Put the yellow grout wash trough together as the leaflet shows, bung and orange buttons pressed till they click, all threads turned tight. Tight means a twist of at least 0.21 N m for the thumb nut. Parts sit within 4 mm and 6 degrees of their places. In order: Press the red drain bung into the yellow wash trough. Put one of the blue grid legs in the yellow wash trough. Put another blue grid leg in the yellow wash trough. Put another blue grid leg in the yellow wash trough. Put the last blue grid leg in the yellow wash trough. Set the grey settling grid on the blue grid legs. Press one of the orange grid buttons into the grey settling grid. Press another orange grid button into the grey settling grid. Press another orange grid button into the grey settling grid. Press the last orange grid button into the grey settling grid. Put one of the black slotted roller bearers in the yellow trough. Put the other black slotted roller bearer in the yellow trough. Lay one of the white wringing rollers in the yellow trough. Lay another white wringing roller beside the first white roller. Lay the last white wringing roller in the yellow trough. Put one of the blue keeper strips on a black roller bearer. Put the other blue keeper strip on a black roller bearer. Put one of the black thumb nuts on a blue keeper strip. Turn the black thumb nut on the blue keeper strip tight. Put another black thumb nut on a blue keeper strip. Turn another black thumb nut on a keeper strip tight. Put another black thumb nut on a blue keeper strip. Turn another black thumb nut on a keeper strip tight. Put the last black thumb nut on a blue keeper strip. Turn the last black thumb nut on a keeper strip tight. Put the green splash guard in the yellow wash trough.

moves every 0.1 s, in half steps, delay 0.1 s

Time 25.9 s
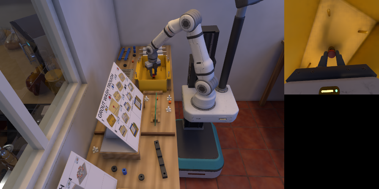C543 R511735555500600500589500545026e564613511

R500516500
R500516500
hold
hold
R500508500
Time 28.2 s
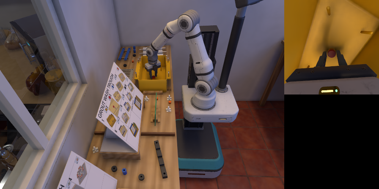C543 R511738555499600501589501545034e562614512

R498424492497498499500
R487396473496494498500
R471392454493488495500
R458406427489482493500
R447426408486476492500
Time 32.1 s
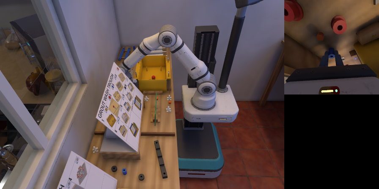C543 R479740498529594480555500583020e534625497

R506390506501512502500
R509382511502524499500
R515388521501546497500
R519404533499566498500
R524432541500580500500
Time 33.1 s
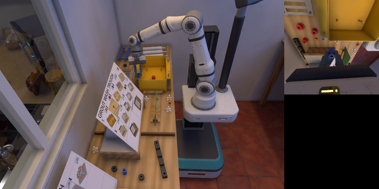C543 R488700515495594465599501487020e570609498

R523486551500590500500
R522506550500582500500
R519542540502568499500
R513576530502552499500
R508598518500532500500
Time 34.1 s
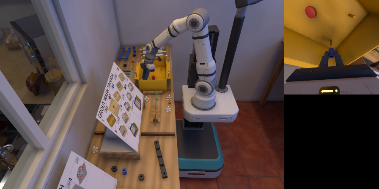C543 R494724529471594481555500417020e571609501

hold
hold
hold
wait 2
R498510501501500502500
R499522503
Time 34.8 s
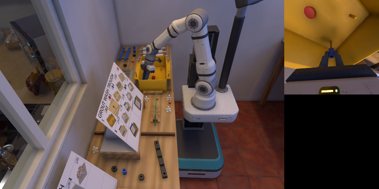C543 R494726529471594481555500417020e570609502

R500526500
R500520500
R500510500
R500504500
R500500500
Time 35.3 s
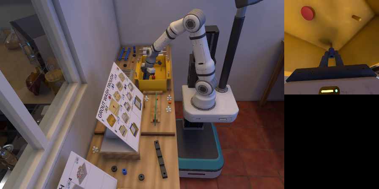C543 R494730530471594481555501417020e568610504

hold
R500502500
R500520500
R500536500
R499540498
R499534498499502503500
R500520500
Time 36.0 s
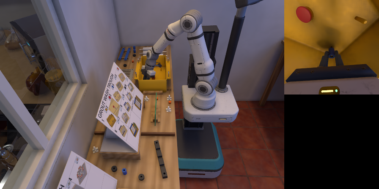C543 R494736530471594481555500417020e564612506

R500508500500500500500
R500500500
hold
R500500500500500500510
R500500500500500500508
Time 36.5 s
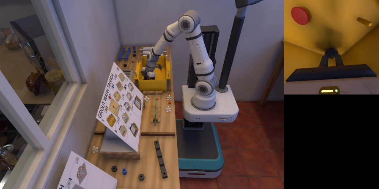C543 R494739530470593481555501416020e562613507

hold
hold
hold
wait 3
R500464500
R500426500
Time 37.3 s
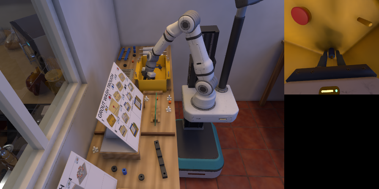C543 R494738530470594481555500416028e564612506

R503396494
R503384485500502500505
R503382466502508499500
R505392446501512497500
R507412422499516498500
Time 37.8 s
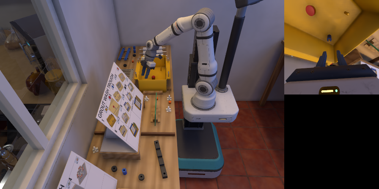C543 R495710524469594483551501414033e584606492

R508436403500518500500
R510458386500522500500
R510474378500524500500
R510482378497524499500
R509482377497524499500
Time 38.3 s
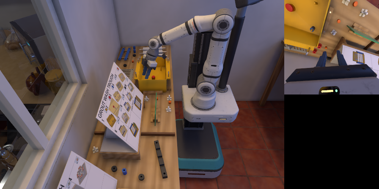C543 R497696499467594489536502407033e600606485

R506482376500524500500
R504482375500524500500
R497482376498524501500
R493484377497524499500
R486482376497524499500
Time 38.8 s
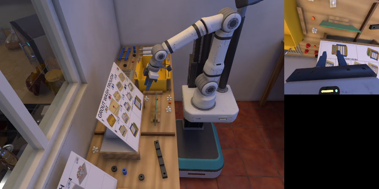C543 R499691466465594497514502401033e605606490

R480482375498526501500
R476482375498526501500
R472482377497524499500
R466482379499524498500
R462484379500524500500
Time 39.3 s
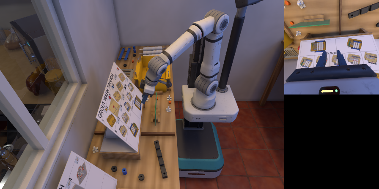C543 R494685433465594504490500400033e588606483

R456484382498524501500
R453482384498524501500
R450482386497524499500
R448484387497524499500
R446484388498524501500
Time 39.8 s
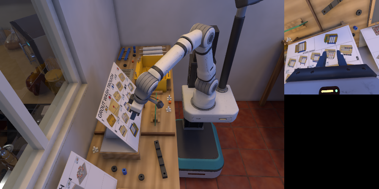C543 R483680401467594512468500405033e567613461

R449492389500522500500
R452522398500520500500
R458554413498518501500
R468586433498514501500
R476610451500510500500
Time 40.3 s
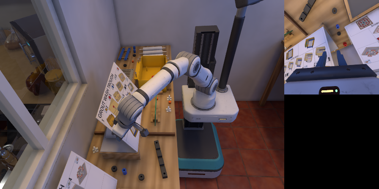C543 R470683374471594518449500414033e548634434

R485622470500506500500
R489624481
R494616490499500503500
R497604495
R499578498498500501500
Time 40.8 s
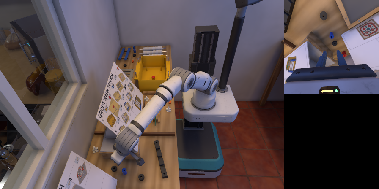C543 R466715366472594520444500417033e542646425

R500552500
R501526502
hold
hold
hold
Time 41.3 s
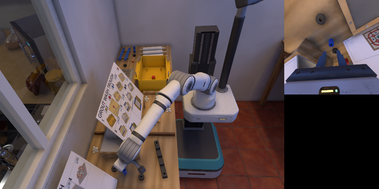C543 R466727365471594519444500417033e541648424

hold
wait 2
R502532496
R507564492502500499500
R506568494
R503548498
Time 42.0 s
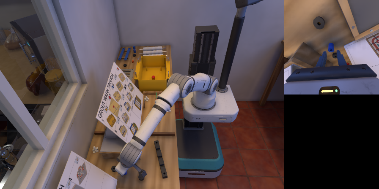C543 R467736364472594520444501417033e540651422

R501522502
hold
R500500500
R500500500500500500467
R500500500
hold
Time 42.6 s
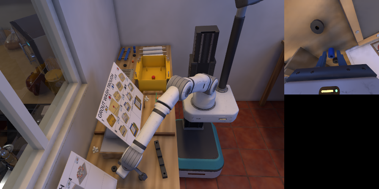C543 R467741364472594520444501417033e539653421

hold
hold
hold
hold
hold
R500464500
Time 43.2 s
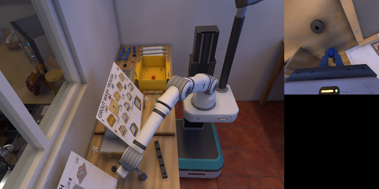C543 R467741364472594520444501417020e539653421

R501424502
R507392505497496499500
R516384507499492498500
R530380512500482500500
R547388517500472500500
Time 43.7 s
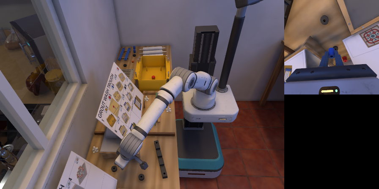C543 R470714366470594517450500413020e545641427

R572412528502458499500
R593440536502446499500
R604466548500436500500
R604482560499430498500
R589492580501426497500
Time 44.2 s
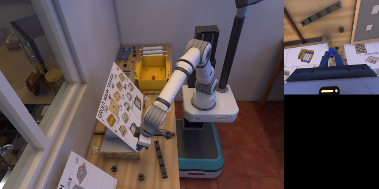C543 R494699377465594499500499400020e566617450

R570494596501424497500
R546492610501426497500
R526492617501428497500
R513494613501434497500
R507494603502442499500
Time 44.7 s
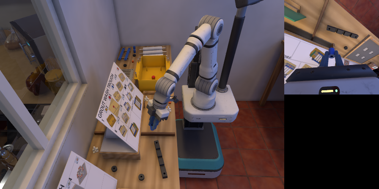C543 R505697402472594479558499418020e581607474

R503496577503456501500
R501496550502470499500
R501500525502484499500
hold
R500500500
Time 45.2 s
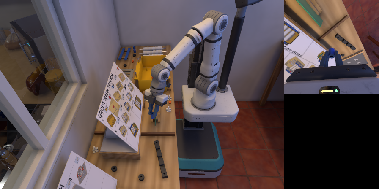C543 R506696418479594473579500439020e589606484

hold
B499500500
B493500496
B481500489
B469501480
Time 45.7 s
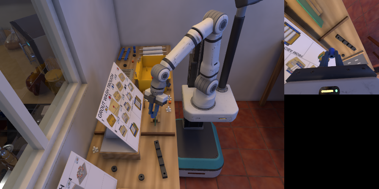C543 R506696420479594473579500439020e589606485

B461501472
B458501469
B461501467
B469501471
B481501479
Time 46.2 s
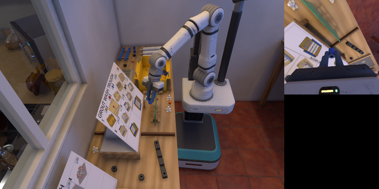C543 R503696447477594474575500434020e590606505

B490502490
B487503500
B476503510
R501496506 B465502523
B460501534
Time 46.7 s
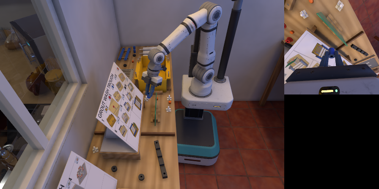C543 R502696459477594475573500432020e590606515

R502500499 B459500541
B464499542
B474499538
B487499528
hold
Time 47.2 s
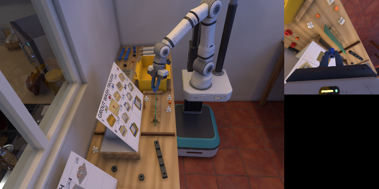C543 R512696469479594473578500437020e595606533

R497502499
R498500501
hold
hold
hold
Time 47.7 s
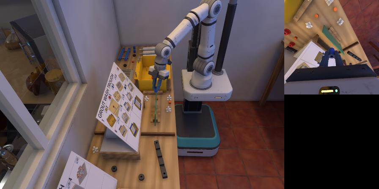C543 R513696468479594473579500439020e595606534

R506502531500476500500 B500500500
R514506564500450500500
R519506588499434498500
R523508598499426498500
R523510607499418498500
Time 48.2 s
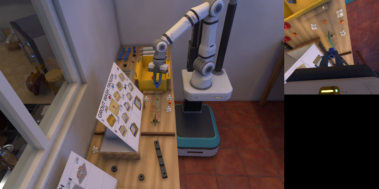C543 R516697483491594467596500472020e599606537

R524510616500414500500
R525518618500414500500
R525528618502414499500
R523546611502418499500
R519564600502426499500
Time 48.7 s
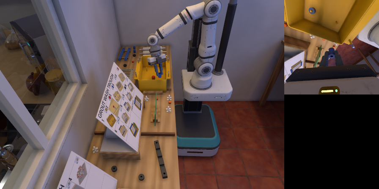C543 R522704516518594470584501554020e594606537

R514580575502446499500
R508588546502468499500
R503576521503484501500
R502554508
R501530502
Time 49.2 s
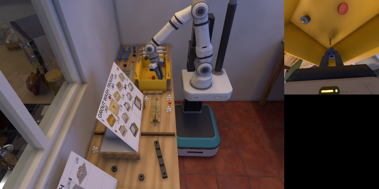C543 R524723527526594477566500575020e581607538

hold
hold
hold
hold
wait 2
R496510498
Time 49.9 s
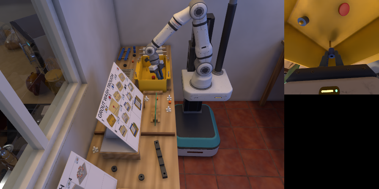C543 R524725527526594477566500575020e579608538

R494522494498500501500
R494524494
R499520498
R500512500
hold
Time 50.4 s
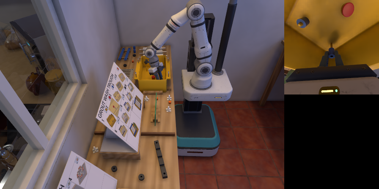C543 R524730527526594477566500575020e575609538

hold
hold
R500520500
R500538500
R500542500
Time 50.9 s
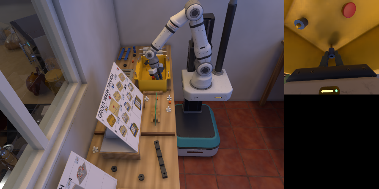C543 R524733527526594477566501575020e573609538

R500534500
R500520500
hold
hold
R500502500500500500510
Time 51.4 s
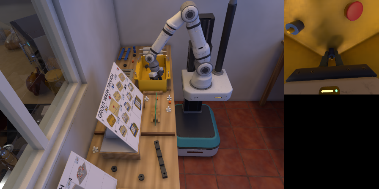C543 R524739527526594477566501575020e567611539

R500502500500500500508
hold
hold
hold
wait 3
R500464500
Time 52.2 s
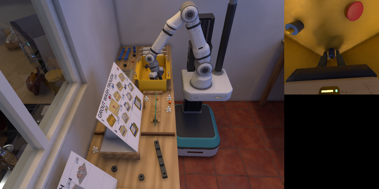C543 R524739527526594477566501575028e567611539

R499426503500502500500
R494402517501514502500
R484398537500528500505
R473408565499548498500
R464428588501568497500
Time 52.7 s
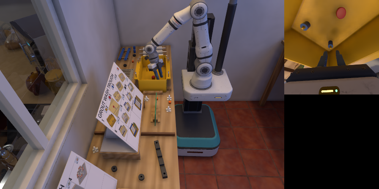C543 R522721531522594474573501568030e582607539

R457450604502580499500
R453466611502584499500
R451480614502586499500
R449488618502586499500
R451494622500588500500
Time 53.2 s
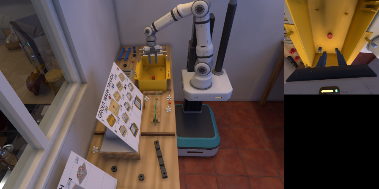C543 R510708558501594466600500503033e584607544

R452498623502588499500
R452502623502590499500
R450506624502590499500
R452510628503588501500
R452512628503588501500
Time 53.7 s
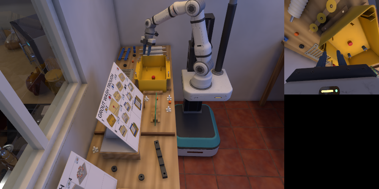C543 R496707594475594477565499424033e576610557

R454512627502590499500
R456512627502590499500
R457514629503588501500
R460516630503588501500
R459518628503590501500
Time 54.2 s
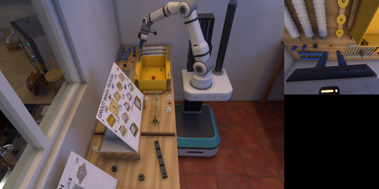C543 R486710624466594500498499400033e568615567

R461518627503590501500
R463520626502590499500
R464522628502588499500
R464528625504586500500
R466534617504584500500
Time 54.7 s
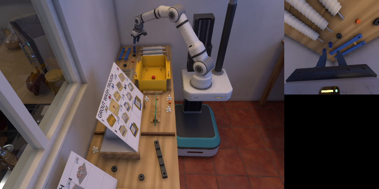C543 R475715657478595524426499433033e553629582

R472540595503570501500
R480546569503550501500
R492546537503528501500
R495540512
R498524501
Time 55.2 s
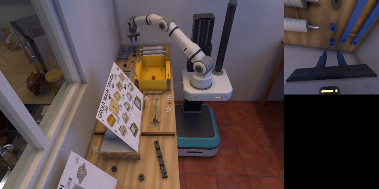C543 R469725679494594533402500480033e539652596

hold
hold
hold
hold
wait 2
R499530498
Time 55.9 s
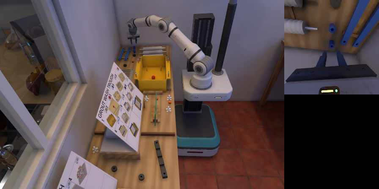C543 R469728679494594533402500481033e539653597

R496558498
R496562498
R499544498
R502522499
hold
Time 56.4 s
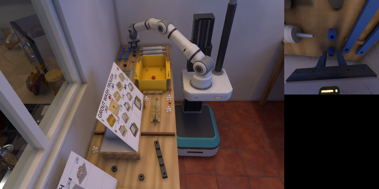C543 R469740679494594533402500481033e537656598

hold
R500498500500500500467
hold
hold
hold
hold
